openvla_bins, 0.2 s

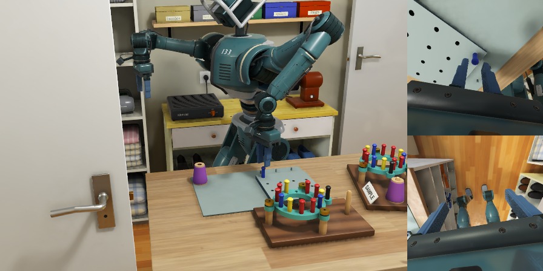R -247 -182 1700, 3 93 36, -40 -32 86, 110. L 206 89 1409, 2 93 36, -54 -29 79, 27. Base. Camera 673, -3 -93 -36

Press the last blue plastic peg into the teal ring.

128 128 128 128 128 128 255 128 139 132 128 128 128 62 128 128 128
